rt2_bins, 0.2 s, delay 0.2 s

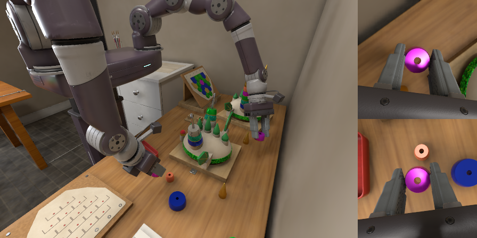R 338 -139 854, 6 51 -86, 99 -10 1, 35. L 581 195 866, 32 -35 -88, -71 -71 3, 35. Base. Camera 606 -400 1251, -48 71 -51, 84 54 -3

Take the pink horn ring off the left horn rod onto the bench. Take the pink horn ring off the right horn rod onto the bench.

0 128 127 111 127 128 128 255 129 128 107 128 128 128 255 128 128 128
